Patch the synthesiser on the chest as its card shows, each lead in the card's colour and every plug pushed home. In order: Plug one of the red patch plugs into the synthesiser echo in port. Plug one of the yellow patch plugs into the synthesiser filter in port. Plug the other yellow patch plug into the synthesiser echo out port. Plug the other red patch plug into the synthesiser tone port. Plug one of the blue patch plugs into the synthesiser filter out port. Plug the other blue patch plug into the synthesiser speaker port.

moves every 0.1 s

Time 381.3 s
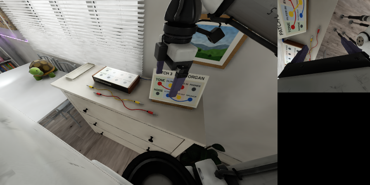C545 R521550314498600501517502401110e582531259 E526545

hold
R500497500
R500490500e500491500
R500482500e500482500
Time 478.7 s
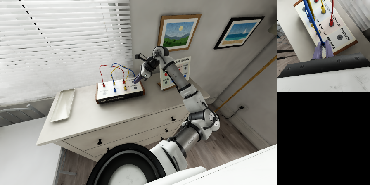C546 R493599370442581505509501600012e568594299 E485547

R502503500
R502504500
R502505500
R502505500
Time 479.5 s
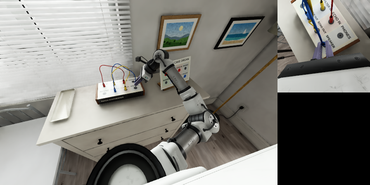C546 R494603370442581505509500600012e569596298 E485547

R501506500
R501509500
R501510500
R501506500
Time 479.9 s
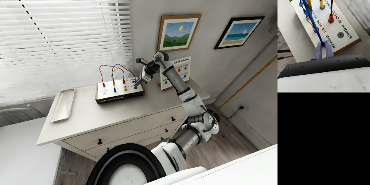C546 R494605370441581505509500600012e569598297 E485547

R501507500
R501509500
R501510500499500499500
R501509500
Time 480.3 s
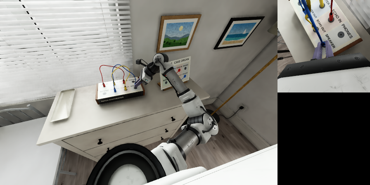C546 R494607371441581505509500600012e569599297 E485547

R501510500
R500513500
R500515500499500499500
R500517500
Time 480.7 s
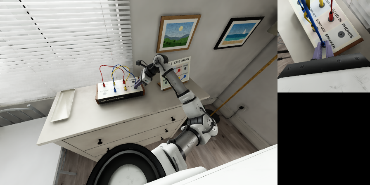C546 R493609371441580506509500600013e569600297 E485547

R500515500499500499500
R499513501
R499513501
R499515501
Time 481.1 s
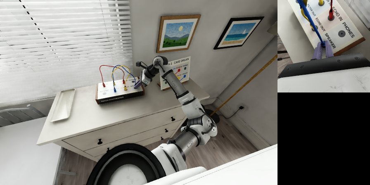C546 R493610371440580506509499600012e568602297 E485547

R499517501499500499500
R499519501
R499521501
R500502502499500499500
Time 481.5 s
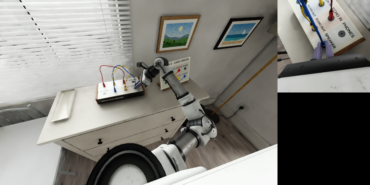C546 R493611371439579507509499600013e568603296 E485547

hold
hold
hold
hold
R500500502
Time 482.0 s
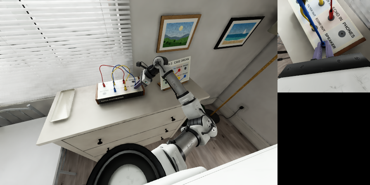C546 R493610371440580505509500600012e568602296 E485547

R500499502
hold
hold
R500500500500500500500
hold
hold
hold
R500500500500500500515
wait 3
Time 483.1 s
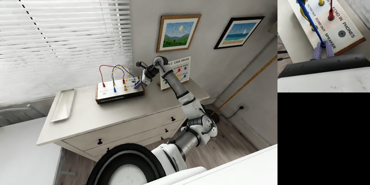C546 R493610370440580505509500600022e568602296 E485547

hold
hold
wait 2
R505493501501500500500
R511484501
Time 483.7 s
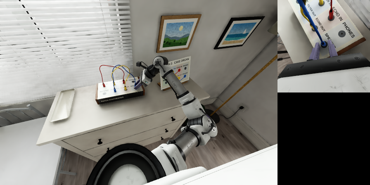C546 R494610371440580505509500600027e569601296 E485547

R520474499
R525468498
R526466498500500497500
R525467498499500493500
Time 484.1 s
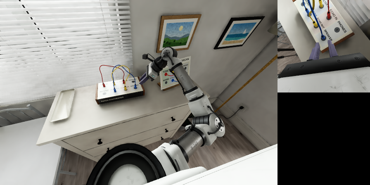C546 R503597370441580506509499600027e571593295 E485547

R526465498499500488500e505454501
R528464498499500486532
R526466498499500486500e503439492
R521472498499500489500e501445490
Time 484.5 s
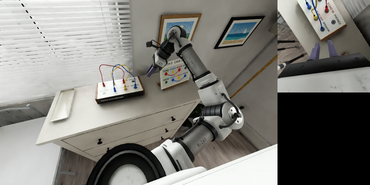C546 R514582369456590505509499600027e573572294 E485547

R516480498499500493500e500461490
R511488499e499480495
R506493501
R502498500
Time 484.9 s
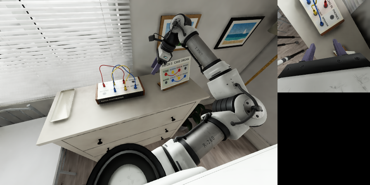C546 R519576369462592504509500600059e573561291 E485547

hold
hold
hold
hold
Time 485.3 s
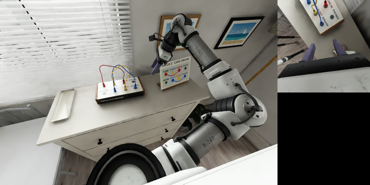C546 R519576369462592504509499600059e573561291 E485547

hold
hold
hold
hold
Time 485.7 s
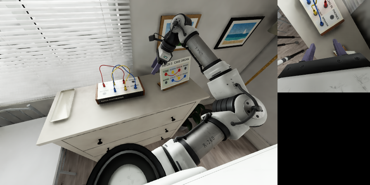C546 R519576369462592504509499600059e573561291 E485547

done
